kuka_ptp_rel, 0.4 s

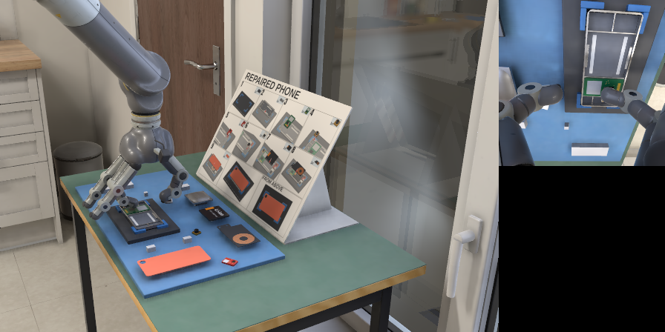R joints 18 56 30 89 -50 53 -172, 659 33 35, -3 0 -100, -100 -9 3, 48, tips 0 -36 158, 30 124 158, 0 35 160, -30 123 158. Torso joints 798. Base. Camera 408 -1069 553, 38 85 -36, 91 -40 0

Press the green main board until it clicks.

PTP_REL {A1 -0.16, A2 0.56, A3 -0.22, A4 -0.21, A5 -0.13, A6 -0.41, A7 0.25}
GRIP(48.0)
